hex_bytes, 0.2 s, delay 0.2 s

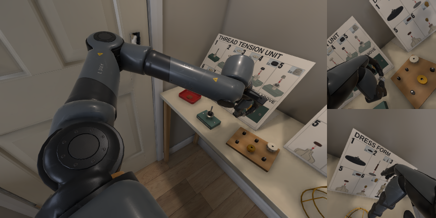R 513 244 155, 0 100 0, 98 0 22, 96, tips 17 -13 122, 29 106 123, 6 107 125, -18 107 121. L 296 375 382, 1 100 -2, -87 0 -49, 4, tips 17 -32 107, 25 -59 109, 6 -45 64, -13 -42 57. Camera 471, 0 67 74, 100 0 0

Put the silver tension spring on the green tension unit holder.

8018008008008008000008008008008008008008008008008008008006258D67FB80F80676DFFF800800800800800800800800800800800800
